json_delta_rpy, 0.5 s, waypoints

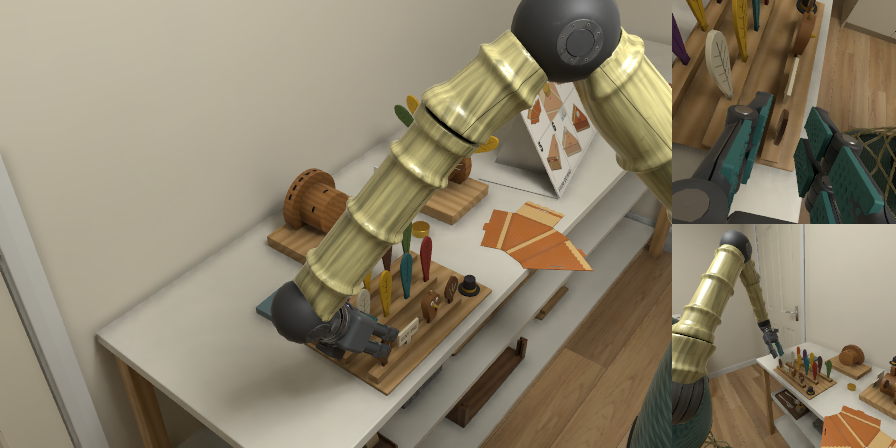R 603 -28 110, -12 -66 -74, -98 18 -1, 32. Base. Camera 201 707 966, 43 -68 -60, -86 -51 -4

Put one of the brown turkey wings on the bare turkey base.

{"arm": {"position": {"x": -6.4, "y": -24.6, "z": -30.0}, "rotation": {"roll": -0.2, "pitch": 0.1, "yaw": 0.0}}, "base": {"forward": 0.2, "left": 0.0, "turn_left": 0.0}}
